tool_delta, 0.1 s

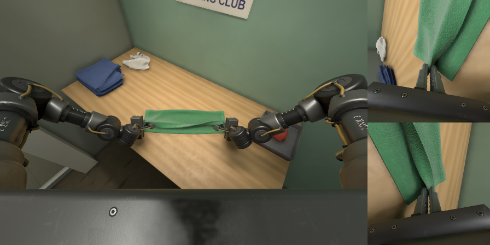R 236 644 404, 0 67 74, 1 -74 67, 6. L -230 638 412, 0 67 75, 0 75 -67, 8. Base. Head 0 57. Camera 1533, 0 84 54, 100 0 0

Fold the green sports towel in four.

R501504496500500500526 L499495497500500500523 B500500500
